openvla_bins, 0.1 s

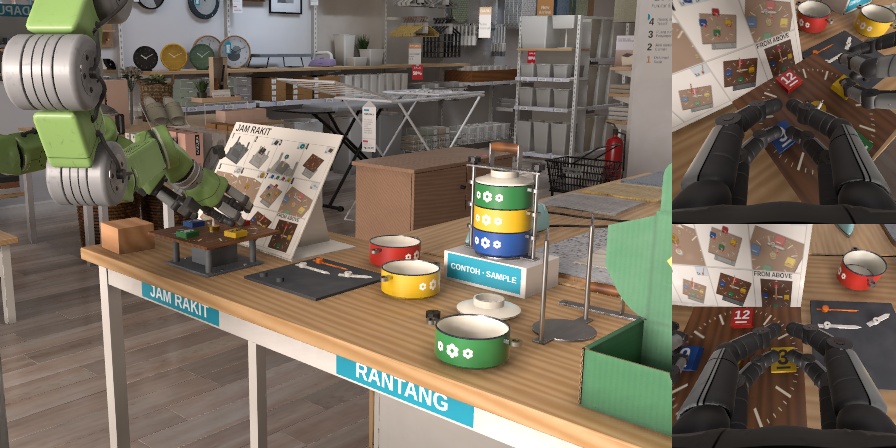R -202 -19 1667, 51 47 72, 76 14 -64, 4, tips 18 -10 147, 18 10 147, -18 11 147, -18 -13 147. L -303 -38 1756, 78 58 24, 14 22 -97, 3, tips 19 9 147, 18 -10 146, -18 -10 146, -18 10 146. Base. Camera 462, 0 -98 -22

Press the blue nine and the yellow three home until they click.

128 131 128 129 130 129 8 128 128 128 128 128 128 128 128 128 128 128 128 128 131 128 128 128 128 8 128 128 128 128 128 128 128 128 128 128 128 128 128 128 128
